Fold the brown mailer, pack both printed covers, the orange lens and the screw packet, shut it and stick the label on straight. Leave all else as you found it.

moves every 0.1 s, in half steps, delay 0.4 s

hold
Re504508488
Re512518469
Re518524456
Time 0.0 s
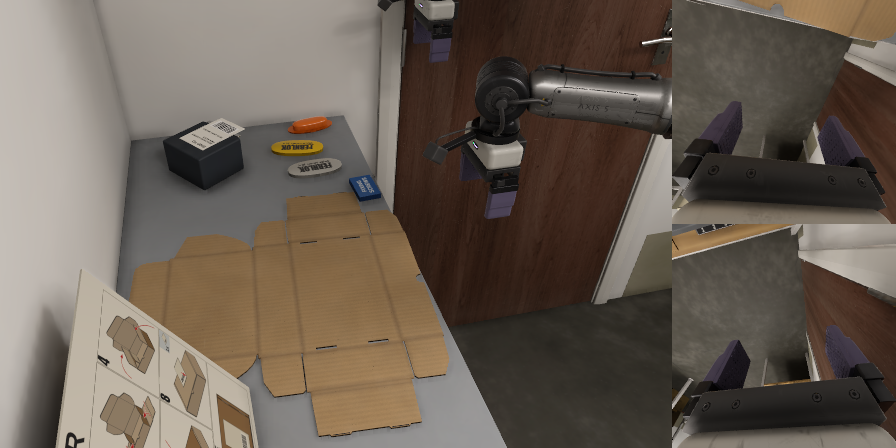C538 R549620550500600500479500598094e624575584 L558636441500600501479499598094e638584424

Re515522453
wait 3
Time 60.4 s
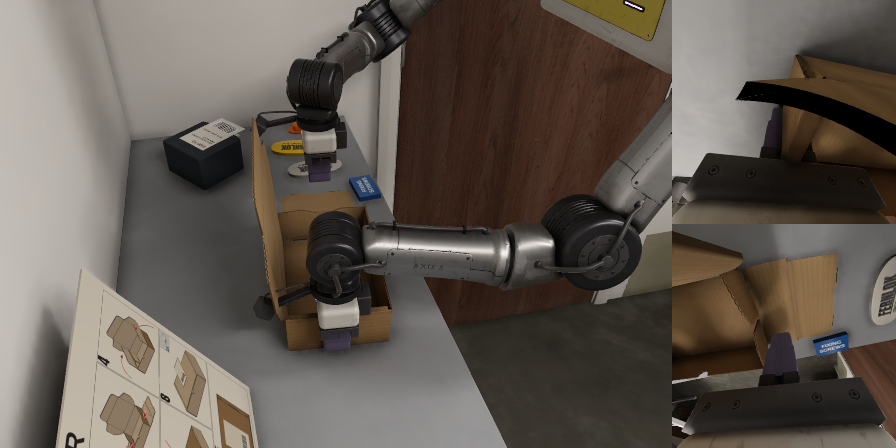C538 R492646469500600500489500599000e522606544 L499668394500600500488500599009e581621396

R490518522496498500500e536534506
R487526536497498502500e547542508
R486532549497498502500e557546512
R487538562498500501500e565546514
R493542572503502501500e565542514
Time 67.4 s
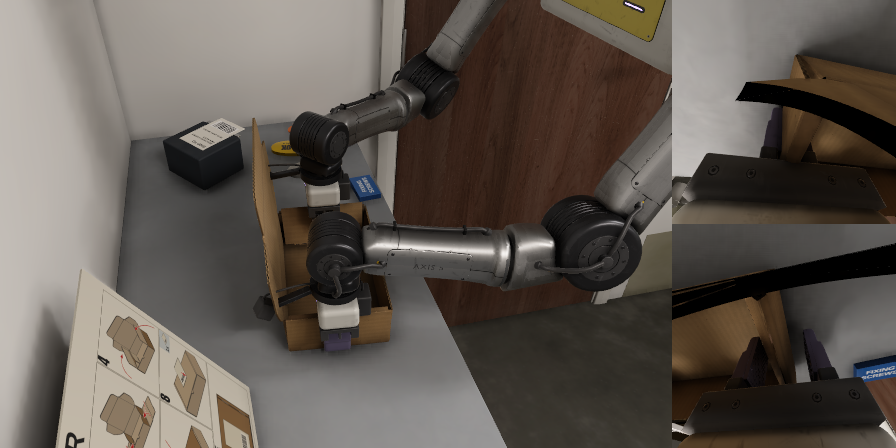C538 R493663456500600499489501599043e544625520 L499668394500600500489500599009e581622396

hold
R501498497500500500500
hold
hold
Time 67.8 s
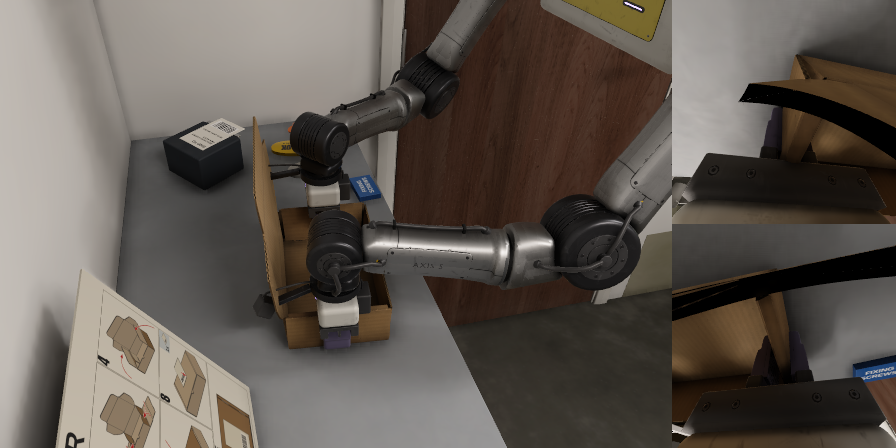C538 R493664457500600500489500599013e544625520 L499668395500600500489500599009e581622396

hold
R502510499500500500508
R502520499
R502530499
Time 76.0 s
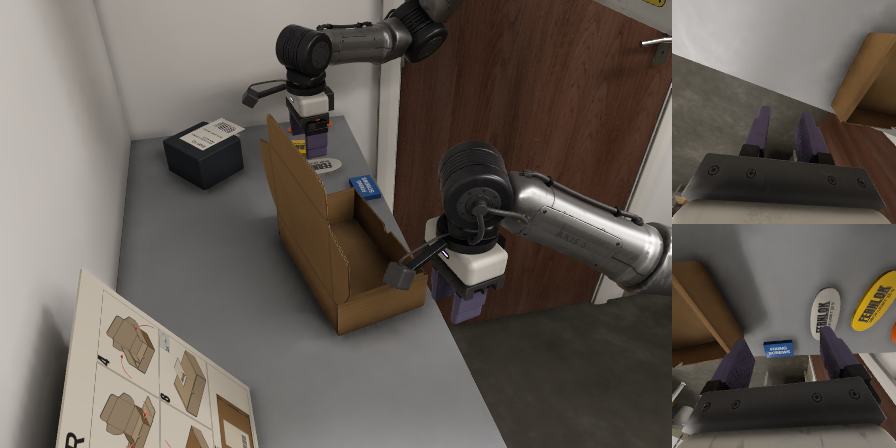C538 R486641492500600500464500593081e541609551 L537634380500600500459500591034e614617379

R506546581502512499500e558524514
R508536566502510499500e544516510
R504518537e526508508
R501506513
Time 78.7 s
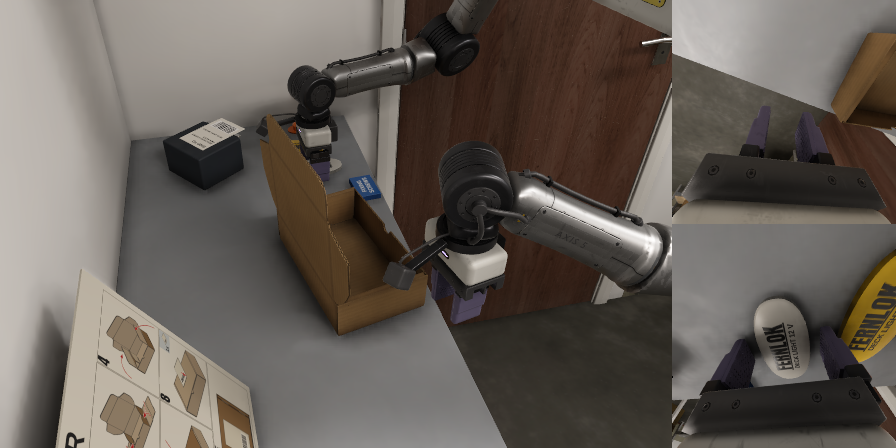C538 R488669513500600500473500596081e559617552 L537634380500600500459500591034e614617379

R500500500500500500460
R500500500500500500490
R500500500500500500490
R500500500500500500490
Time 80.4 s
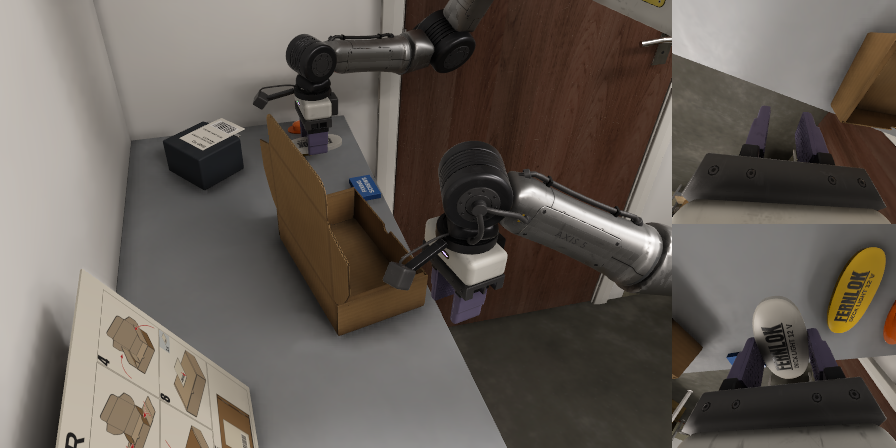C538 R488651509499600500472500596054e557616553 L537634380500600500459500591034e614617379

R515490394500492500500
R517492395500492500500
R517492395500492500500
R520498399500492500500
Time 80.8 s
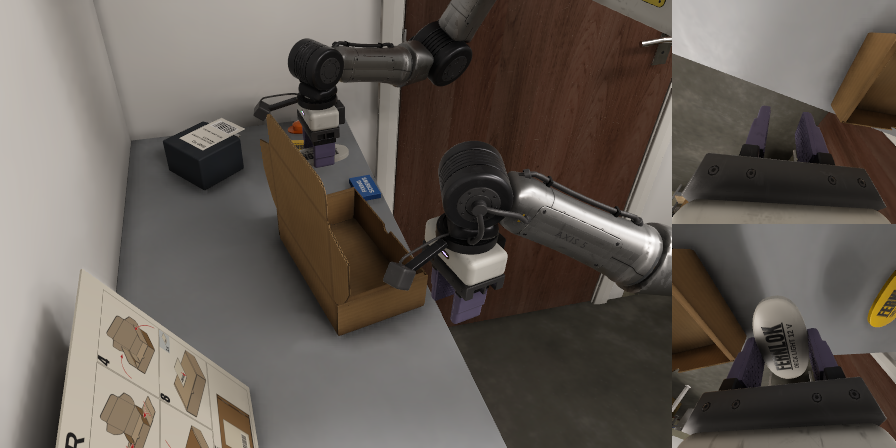C538 R491646487500600500467500594054e553618540 L537634380500600500459500591034e614617379

R518504404498492501500
R509516431
R498526459500498500500
R494520483500498500500
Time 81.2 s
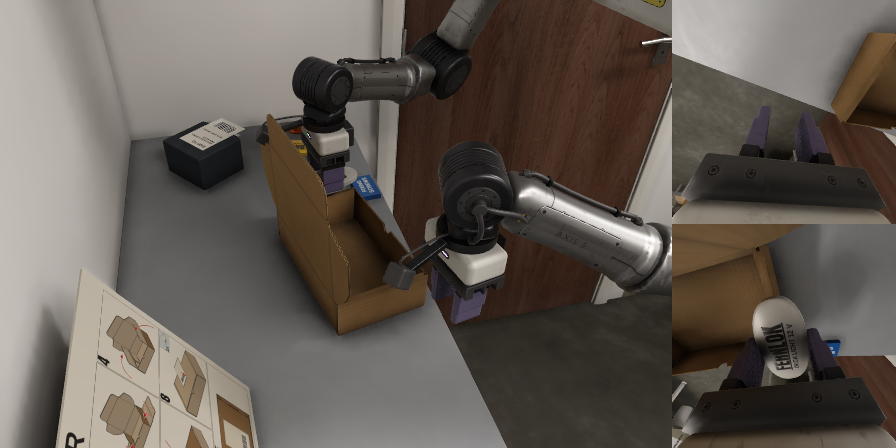C538 R495645464500600500461500592054e550617524 L537634380500600500459500591034e614617379

hold
hold
hold
hold
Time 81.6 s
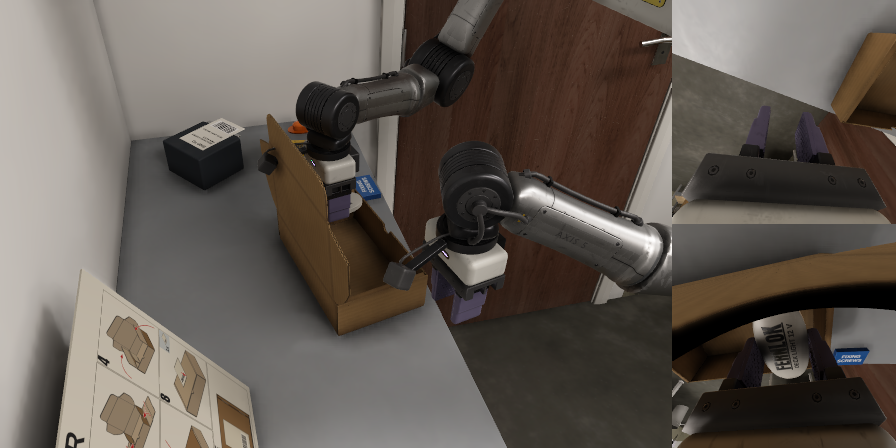C538 R496649450500600500458500591054e549615512 L537634380500600500459500591034e614617379

hold
R497518499
R493538500
R494552499
R497558499
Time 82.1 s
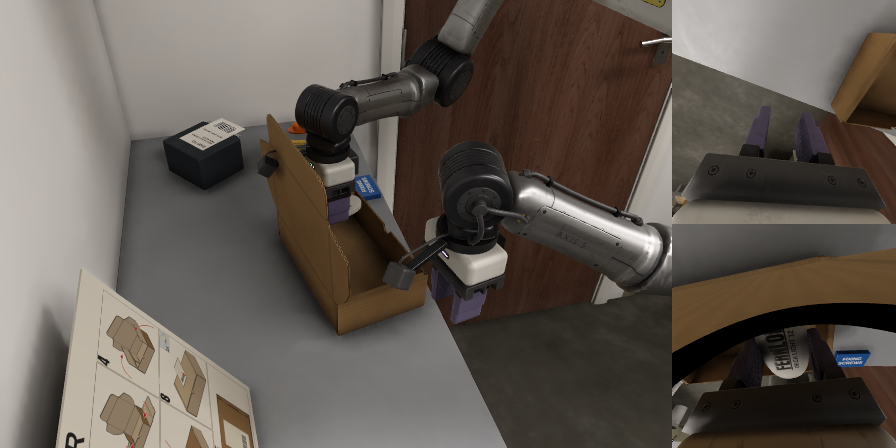C538 R496649450500600500458500591054e548615512 L537634380500600500459500591034e614617379

R500554500
R500544500
R500532500
R500524500500500500510
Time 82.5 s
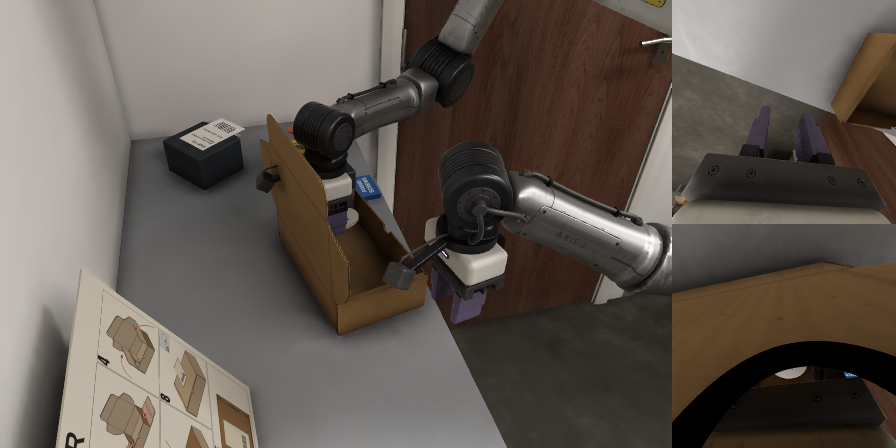C538 R495658450500600500458500591054e549615512 L537634380500600500459500591034e614617379

R500514500500500500509
hold
hold
hold
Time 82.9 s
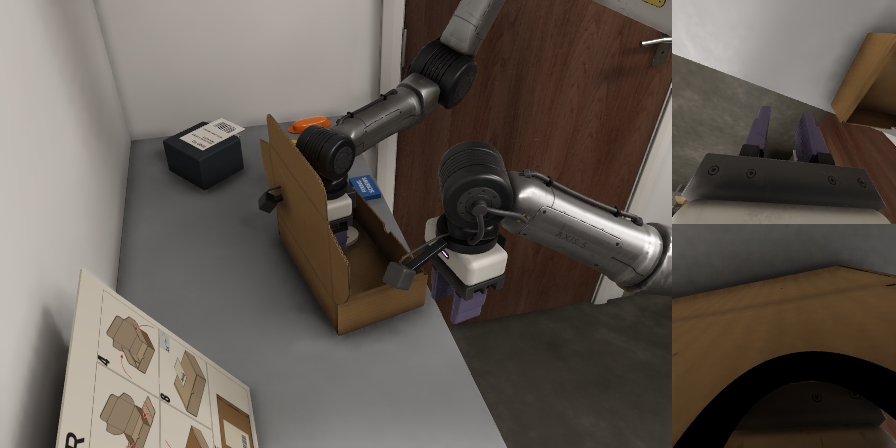C538 R495667450500600500458500591054e550616511 L537634380500600500459500591034e614617379

hold
R501472502
R503440501
R503416501
R501406506500500500519
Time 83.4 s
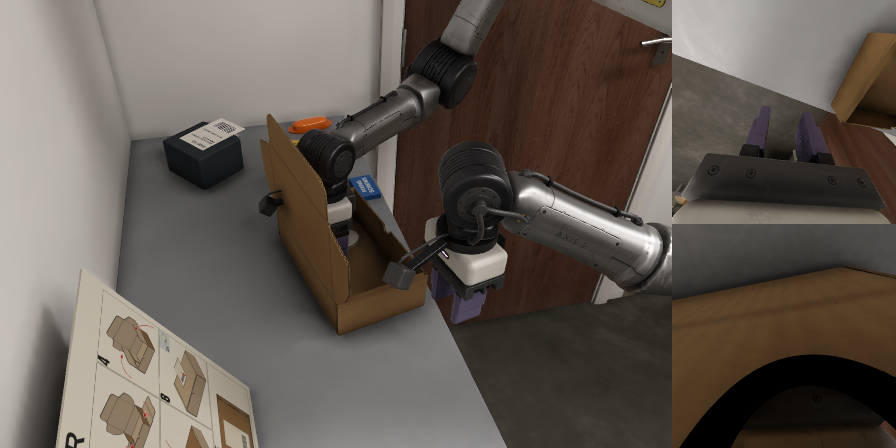C538 R495668450500600500458500591063e550616510 L537634380500600500459500591034e614617379

R494410528
R486424553
R480442578
R479458591
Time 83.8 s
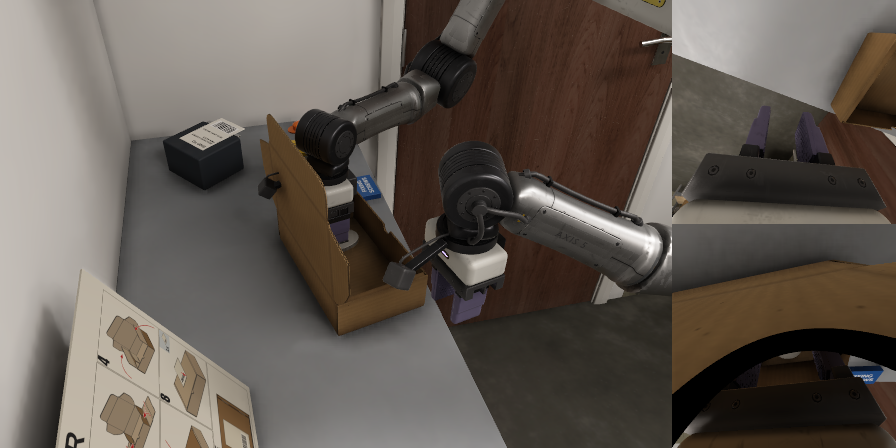C538 R496657450500600500458500591063e549616512 L537634380500600500459500591034e614617379

R476472597501504497500
R475482600501510497500
R476496602500514500500
R476510602501516502500
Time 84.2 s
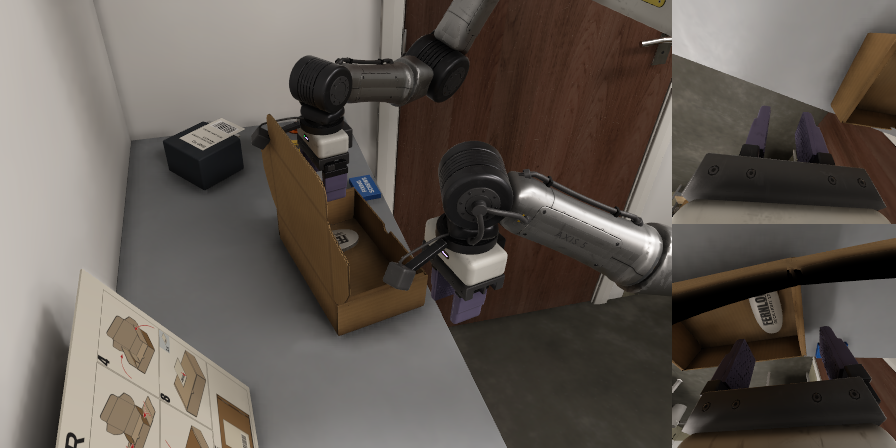C538 R493640461499600500458500591082e547615519 L537634380500600500459500591034e614617379

R478520601500520500500
R479524600500522500500
R479524600502522499500
R479524600502522499500
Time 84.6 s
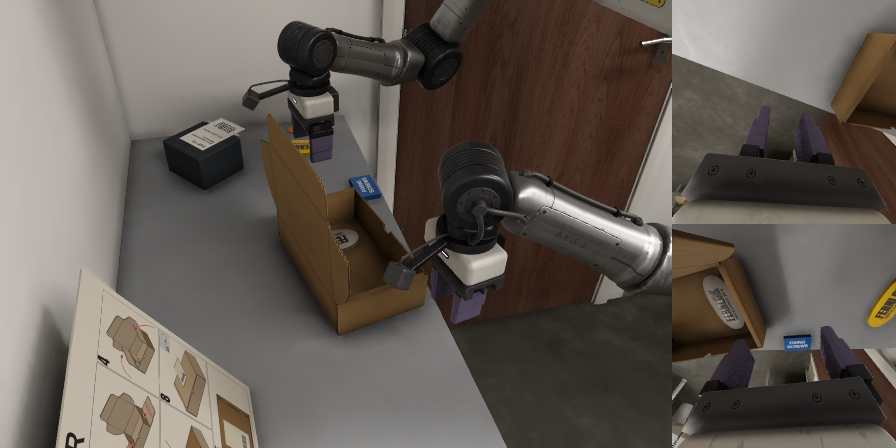C538 R488636483500600500464500593082e547615533 L537634380500600500459500591034e614617379

R478524598501522502500
R479524600501522502500
R480526593500522500500
R482530582500518500500
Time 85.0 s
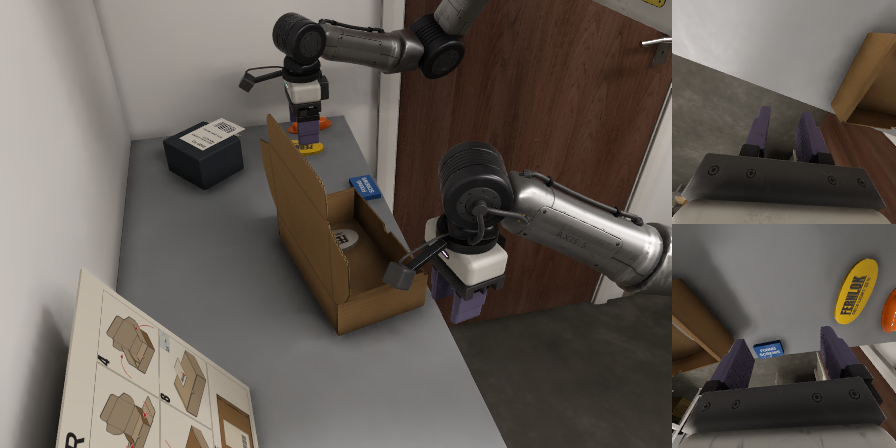C538 R483641505500600500479500598082e550615546 L537634380500600500459500591034e614617379

R489538554500512500500
R496542528500506500500
R500526507
R500508500
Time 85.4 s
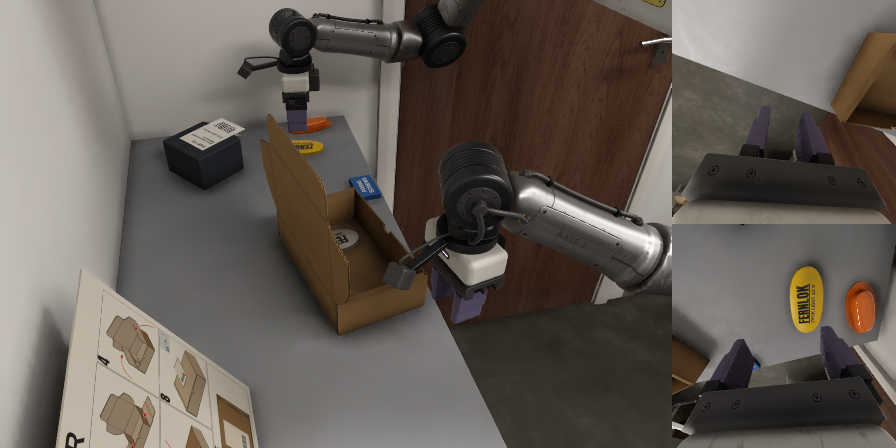C538 R479646526500600500496500600082e553614556 L537634380500600500459500591034e614617379

hold
hold
R500522500500498500500
R502544499500494500500
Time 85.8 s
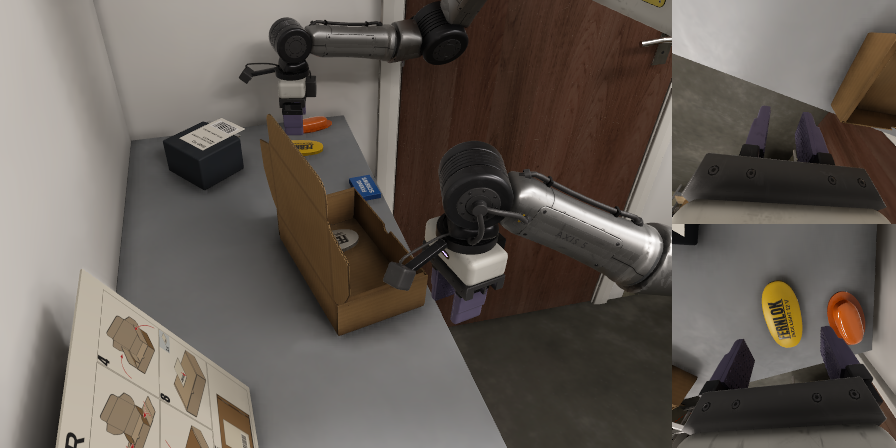C538 R477653534500600499502501600082e555614558 L537634380500600500459500591034e614617379

R503554498500494500500
R502554499500496500500
R500546500
R499534498
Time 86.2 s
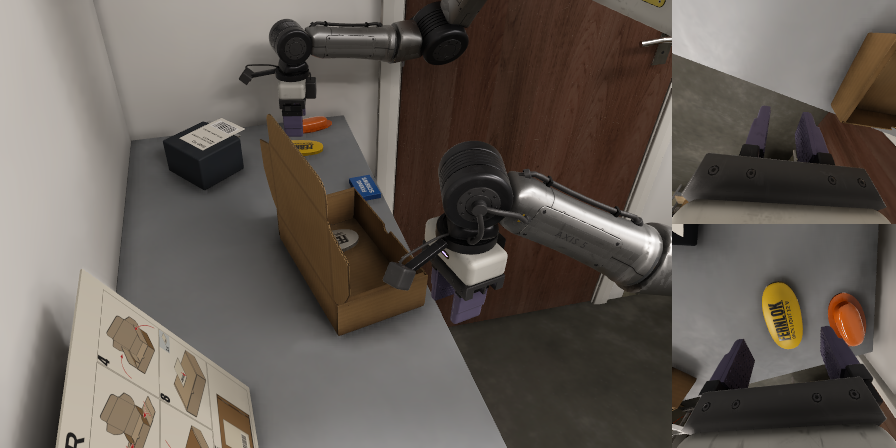C538 R477655534500600500501500600082e555614558 L537634380500600500459500591034e614617379

R500518500
hold
hold
R500498500501500502460
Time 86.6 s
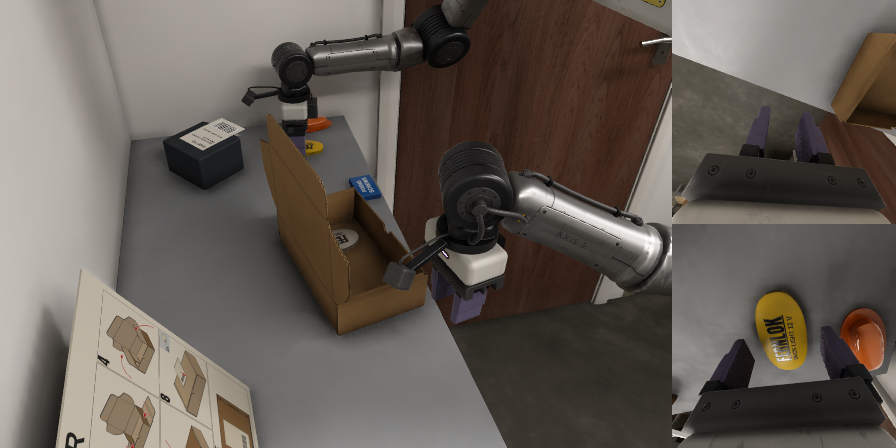C538 R477667534501600500498500600082e556615556 L537634380500600500459500591034e614617379

R500500500501500502460
R500500500500500500460
hold
R500500500500500500460
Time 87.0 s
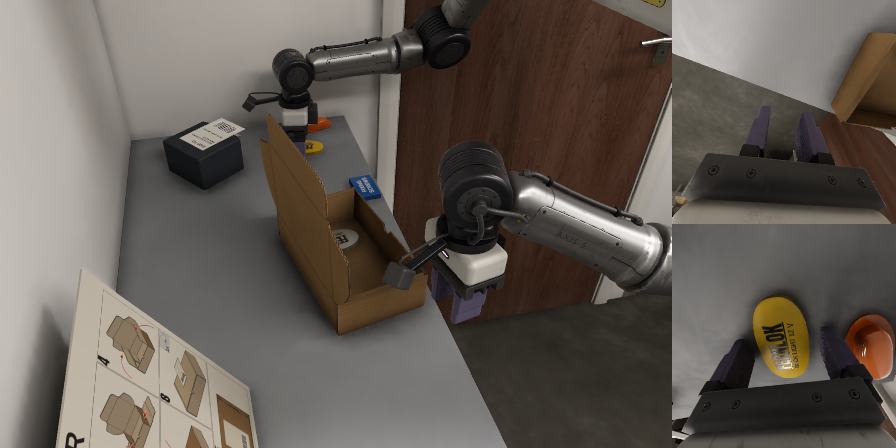C538 R477669534500600500498500600082e556615556 L537634380500600500459500591034e614617379

R500500500500500500460
R500500500500500500460
R500500500500500500460
R500500500500500500490
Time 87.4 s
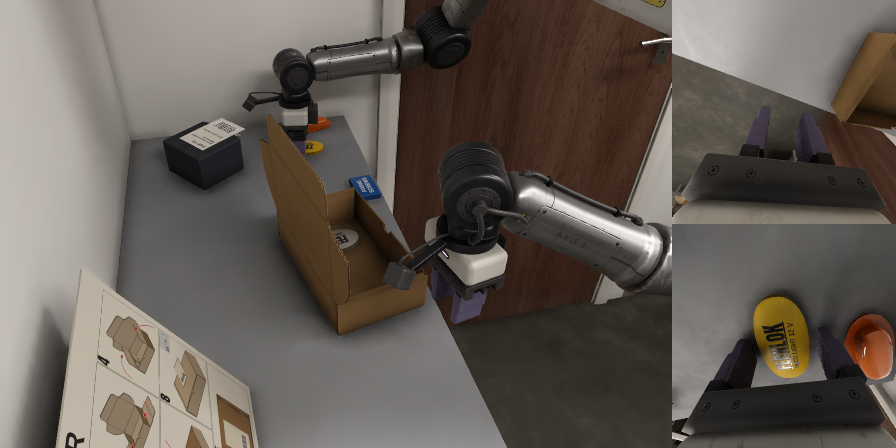C538 R477669534500600500498500600072e556615556 L537634380500600500459500591034e614617379

R500500500500500500490
R500500500500500500490
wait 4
R500472500
R499440498
R502418492500498500500
R507412477499496498500
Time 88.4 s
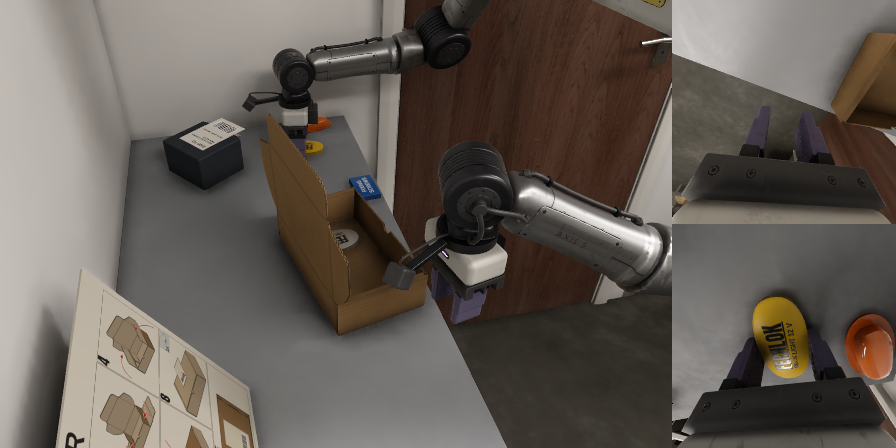C538 R477669534500600500498500600055e556615556 L537634380500600500459500591034e614617379

R513434445499490498500
R520464415500484500500
R527484399500482500500
R527492399500482500500
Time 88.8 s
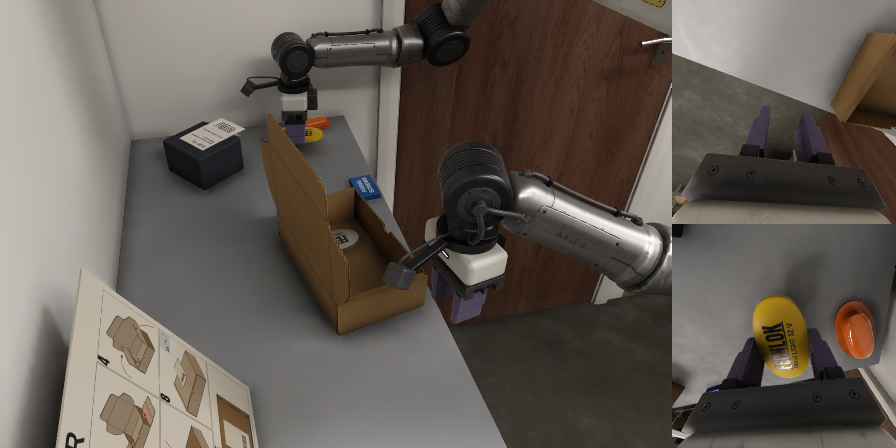C538 R478658533499600500497500600055e556614558 L537634380500600500459500591034e614617379

R524494398500482500500
R526492397499482498500
R526492397499482498500
R526494397500482500500
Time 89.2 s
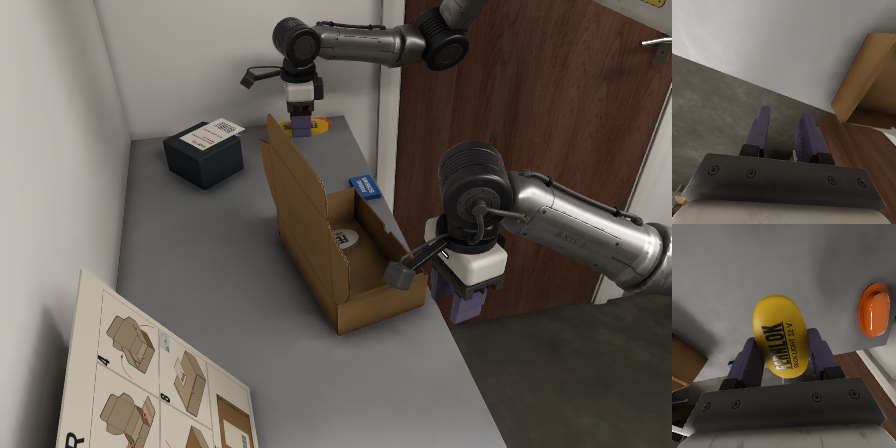C538 R482648517500600500487500599055e554615553 L537634380500600500459500591034e614617379

R527494399500482500500
R527492399500482500500
R527494399500486500500
R524496398500490500500
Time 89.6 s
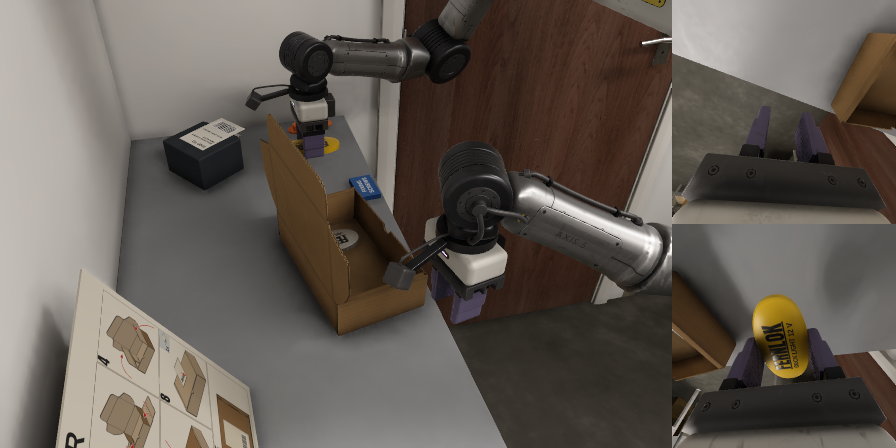C538 R487646494500600500473500596055e552617541 L537634380500600500459500591034e614617379

R522500399498492501500
R519504406
R509516431
R499526461
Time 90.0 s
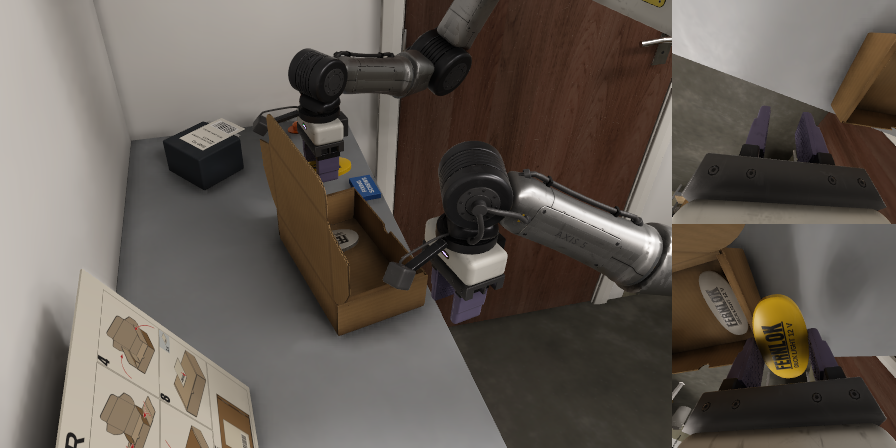C538 R493645472500600501461499592055e550617527 L537634380500600500459500591034e614617379

R495520484
hold
hold
hold
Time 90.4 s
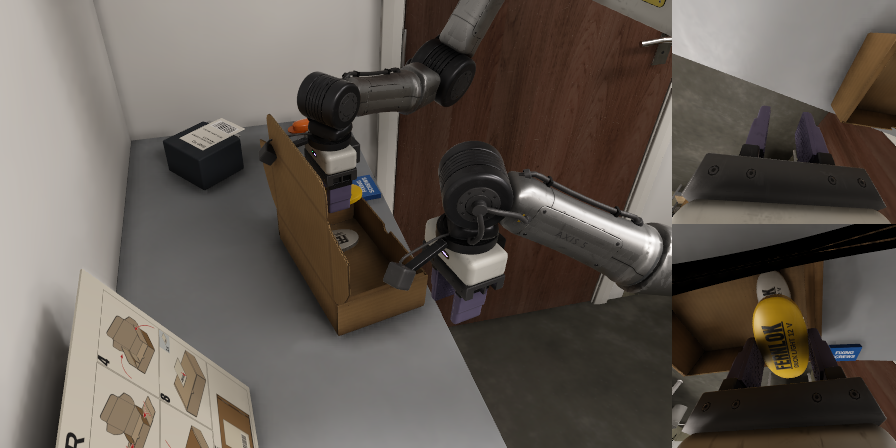C538 R497646452500600500458500591055e550616513 L537634380500600500459500591034e614617379

hold
hold
R496526498
R493550497
R496560498
